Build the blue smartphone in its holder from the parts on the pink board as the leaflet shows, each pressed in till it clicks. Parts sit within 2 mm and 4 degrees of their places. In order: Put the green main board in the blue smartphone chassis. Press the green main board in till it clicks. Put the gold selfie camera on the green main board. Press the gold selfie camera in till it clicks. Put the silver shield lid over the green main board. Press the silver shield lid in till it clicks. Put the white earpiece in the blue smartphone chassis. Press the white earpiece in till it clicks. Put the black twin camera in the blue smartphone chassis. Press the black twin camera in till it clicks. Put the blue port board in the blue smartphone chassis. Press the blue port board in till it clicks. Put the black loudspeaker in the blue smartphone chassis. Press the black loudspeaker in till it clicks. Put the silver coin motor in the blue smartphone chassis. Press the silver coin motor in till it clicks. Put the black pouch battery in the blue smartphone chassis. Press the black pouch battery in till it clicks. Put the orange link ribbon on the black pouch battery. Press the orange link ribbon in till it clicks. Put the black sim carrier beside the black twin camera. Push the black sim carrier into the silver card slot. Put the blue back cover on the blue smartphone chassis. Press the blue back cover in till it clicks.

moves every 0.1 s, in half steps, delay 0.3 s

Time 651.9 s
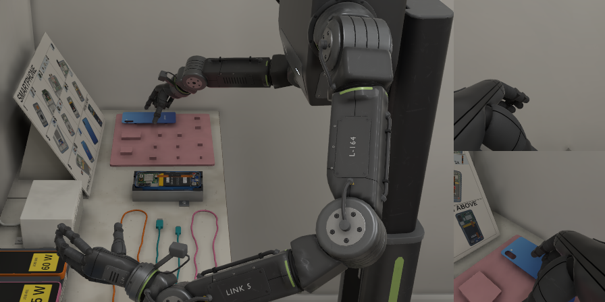C528 R452725724449585486475501597056t513492604i512586605m505536562r492534555l482533550e550673682 L445679512458483589586522546080t513510603i518411604m503411605r489410602l476412586e548660485

R500530538
R499532518
R500524504
hold
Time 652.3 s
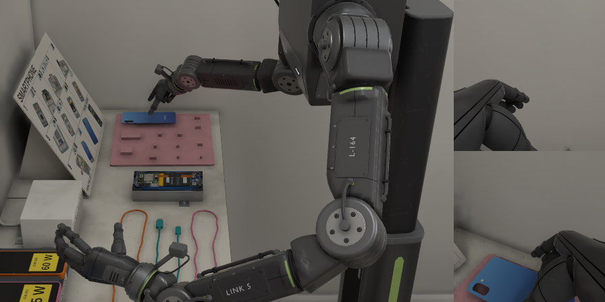C528 R451728737442581495493500600056t513492604i512586605m505536562r492534555l482533550e543676680 L445679512457483589586522546080t513510603i518411604m503411605r489410602l476412586e548660485

R502504498
hold
hold
R500514500
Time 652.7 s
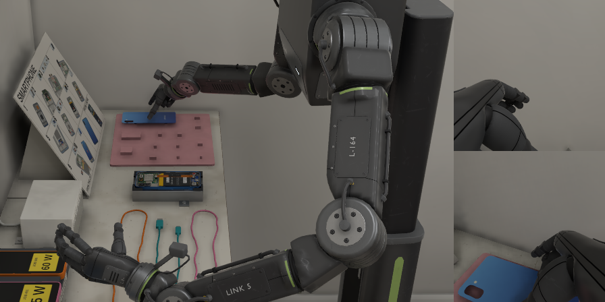C528 R451731737442581497494500600056t513492604i512586605m505536562r492534555l482533550e541676679 L446679512458483589586523546080t513510603i518411604m503411605r489410602l476412586e549660485

R498528500
R498536500
R500532500
R502522500
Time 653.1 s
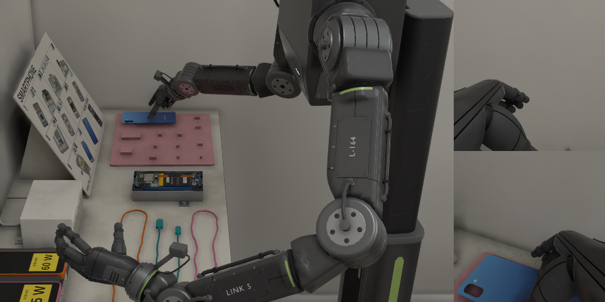C528 R450733737442581497494500600056t513492604i512586605m505536562r492534555l482533550e540677678 L446679512458483589586523546080t513510603i518411604m503411605r489410602l476412586e548660485

Re496498504
hold
hold
R502498500
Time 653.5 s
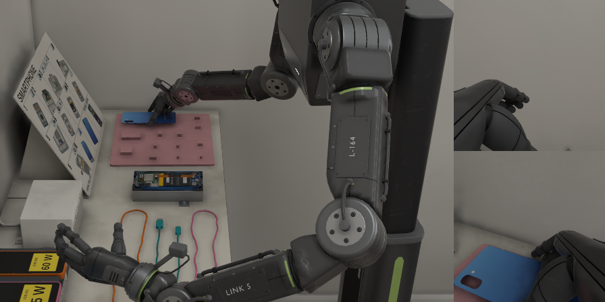C528 R450737737442581497494500600056t513492604i512586605m505536562r492534555l482533550e538677677 L445679512458483589586523546080t513510603i518411604m503411605r489410602l476412586e548660485

hold
R502498500498500498500
R502498500
Rt500507501i500495501
Ri500495501
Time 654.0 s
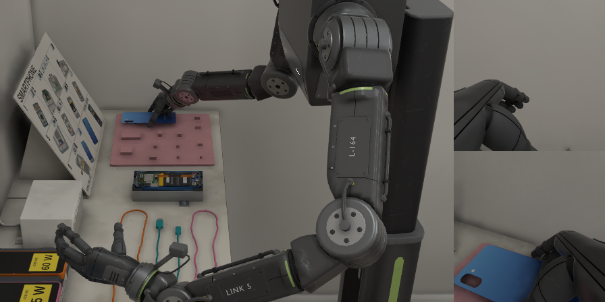C528 R450737737442582496494500600056t513492604i512586605m505536562r492534555l482533550e538677678 L446679512458483589586523546080t513510603i518411604m503411605r489410602l476412586e548660485

Rt500506500i500496500
Rt499500500i500502499
Rt500504501i500501500m500500499r500500499l500500499
Rm501500498r500500498l500500498
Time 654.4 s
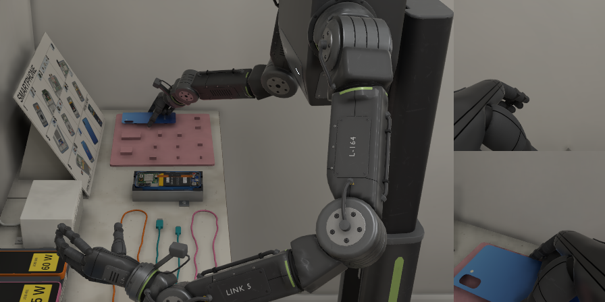C528 R450737737443582496494501600047t513498604i513580607m505536562r492534555l482533550e538676679 L446679512458483589586523546080t513510603i518411604m503411605r489410602l476412586e548660485

Rm501500497r500500497
Rt500502500i500498500l500500498
Rm500500498r500500498
Rm500500498r500501498l500500498
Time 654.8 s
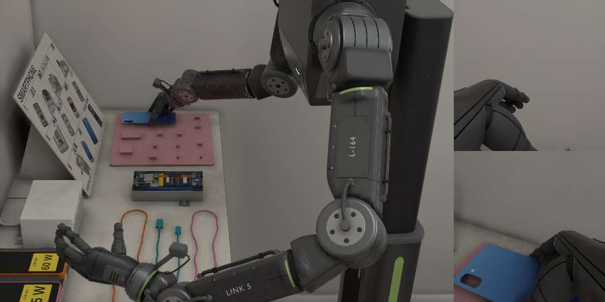C528 R450737737443582496494501600046t513500605i513581606m505536560r492534553l482533548e538676679 L446679512458483589586523546080t513510603i518411604m503411605r489410602l476412586e548660485

Rt500503500
Ri500498500
Ri500497500
Rt500503500
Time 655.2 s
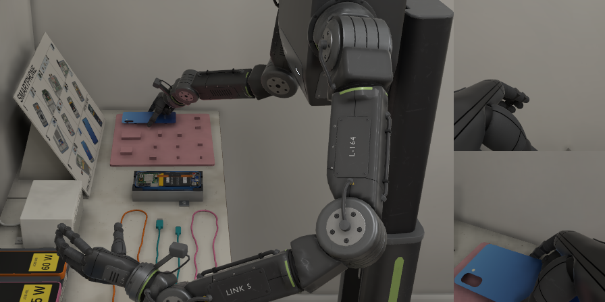C528 R450737737443582496494501600046t513500605i513580606m506536558r492535551l482533546e538676679 L446679512458483589586523546080t513510603i518411604m503411605r489410602l476412586e548660485

R502496500i500496500
R502486502t500504500
R502474500
R504456492t500505501i500496501
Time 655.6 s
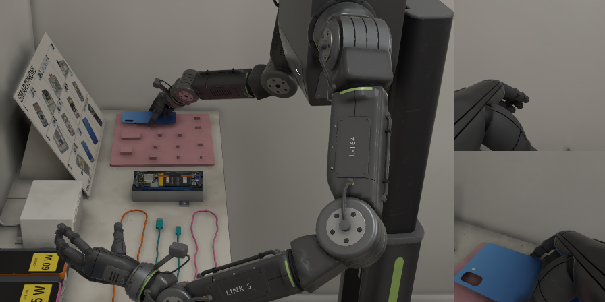C528 R450737737443582496494501600045t513500605i513579606m506536558r492535551l482533546e538676679 L446679512458483589586523546080t513510603i518411604m503411605r489410602l476412586e548660485

R507446478
R512446449
R516454421
R521470393500502500500e549522432
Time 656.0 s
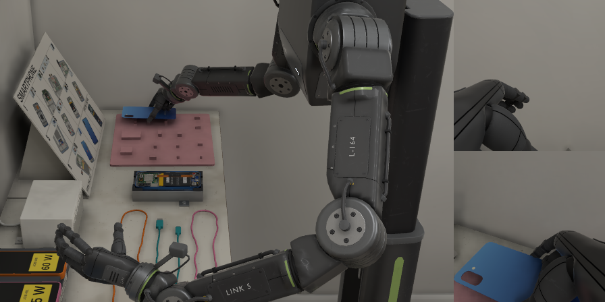C528 R451731736443582496494501600044t513500605i513579606m506536558r492535551l482533546e541676679 L445679512458483589586523546080t513510603i518411604m503411605r489410602l476412586e548660485

R526484375e553518429
R528494365e557508445
R527498361e561498467
R529500358498500500500e557492485
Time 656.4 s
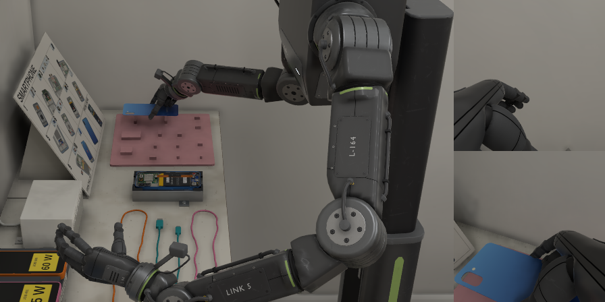C528 R454725718443582497495500600045t513500605i513579606m506536558r492535551l482533546e549679670 L446679512458483589586523546080t513510603i518411604m503411605r489410602l476412586e548660485

R529500358e550488496
R529502358e540488504
R529502358498500500500e530492499
R529502358e522496495
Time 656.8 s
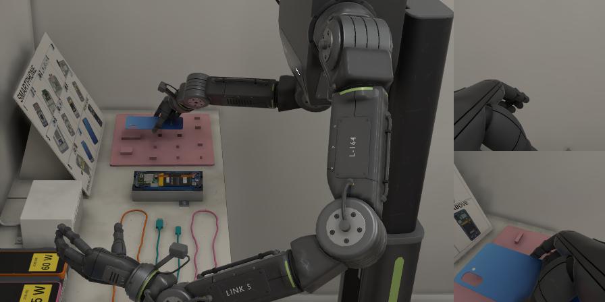C528 R458725699444582497495500600045t513500605i513579606m506536558r492535551l482533546e558679665 L446679512458483589586523546080t513510603i518411604m503411605r489410602l476412586e548660485

R529500358e517502473
R529502358498500500500e514506451
R530502362e513508431
R526500371e513508427
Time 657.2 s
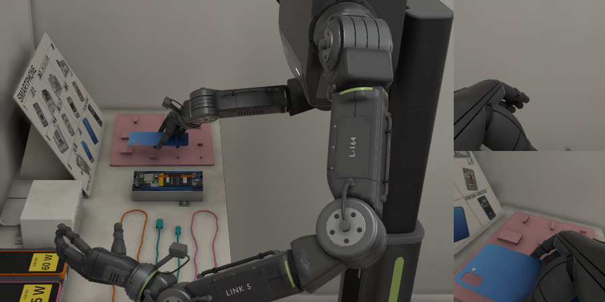C528 R463725676444582497496501600045t513500605i513579606m506536558r492535551l482533546e563678664 L446679512458483589586522546080t513510603i518411604m503411605r489410602l476412586e548660485

R525498385498500500500e511506431
R521500401e507504442
R518502419e504502450
R511510443e500500466
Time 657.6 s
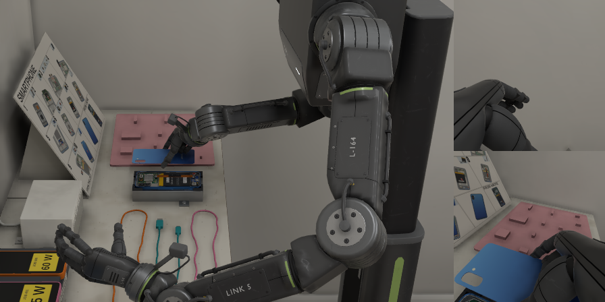C528 R467725654444583497496501600045t513500605i513579606m506536558r492535551l482533546e565679653 L446679512458483589586522546080t513510603i518411604m503411605r489410602l476412586e548660485

R508516468e497500480
R505516486t502505500
hold
hold
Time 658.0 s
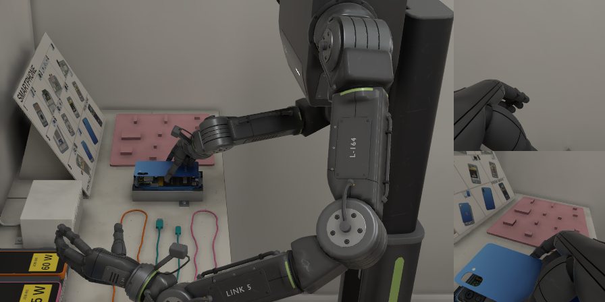C528 R469726643444583497496502600045t513500605i513579606m506536558r492535551l482533546e565679646 L446679511458483589586522546080t513510603i518411604m503411605r489410602l476412586e548660485

Rt500504500
hold
hold
R502504502500500498500
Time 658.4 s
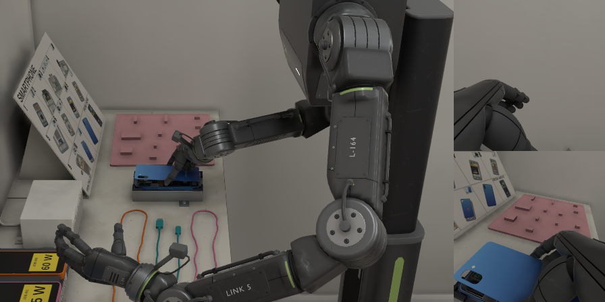C528 R469728642444583496496502600044t514501605i513579606m506536558r492535551l482533546e565679646 L446679512458483589586522546080t513510603i518411604m503411605r489410602l476412586e548660485

R502506502502498498500t499504500i500497500
R502510504504498496500r500500501l501500501
R504508504504496496500t499503500
hold
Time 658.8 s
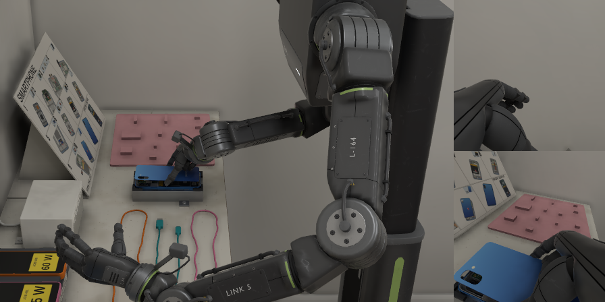C528 R469728642444583497496501600044t513501604i513579606m506536558r492535551l482533546e565679646 L446679512458483589586522546080t513510603i518411604m503411605r489410602l476412586e548660485

R502502502m500500501
hold
hold
R502502502
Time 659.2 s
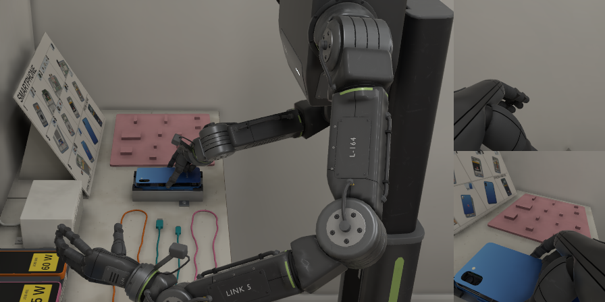C528 R470729643446584497494500600044t513501604i513579605m506536558r492535552l482533547e565679646 L446679512458483589586522546080t513510603i518411604m503411605r489410602l476412586e548660485

Rt500502501i500498501
R502504502t500501500i500499500
R502502502t500499500i500501500
hold
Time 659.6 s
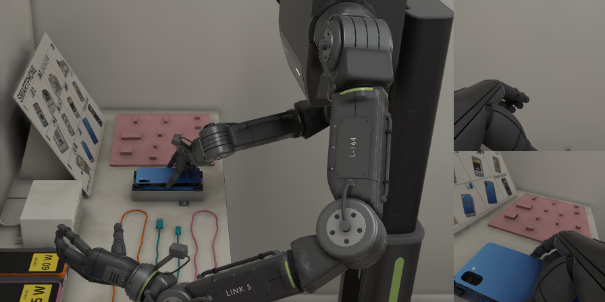C528 R470730643446584497494500600045t513500604i513580605m506536559r492535552l482533547e565679646 L446679512458483589586522546080t513510603i518411604m503411605r489410602l476412586e548660485

Rt500498500i500502500
Rt500497500i500502500
Rt500494500i500505499r500500501
Rt500494500m500500502r500500502l500500501
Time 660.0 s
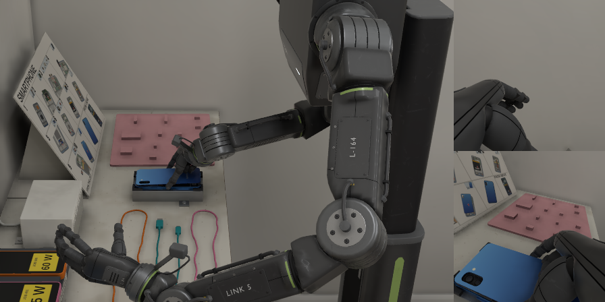C528 R470730643446584497494500600048t513498604i513582605m506536559r492535552l482533547e565679646 L446679512458483589586522546080t513510603i518411604m503411605r489410602l476412586e548660485

Ri500502500m500500503
Rr500500502l500500501
Rl500500501
Rm500500501l500500501
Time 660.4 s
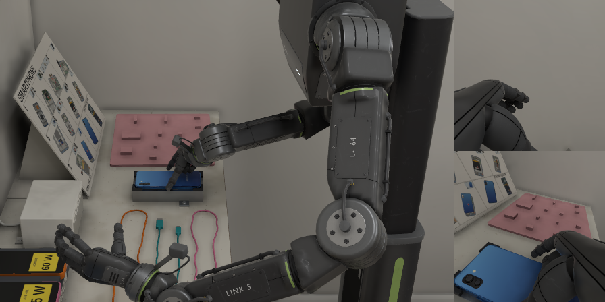C528 R470730643446584497494500600057t513492604i513587604m506536560r492535553l482533548e565679646 L446679512458483589586522546080t513510603i518411604m503411605r489410602l476412586e548660485

Rr500499501l500500501
R502492502l500500501
R502484502l500500501
R504472500
R504464500
R504470500
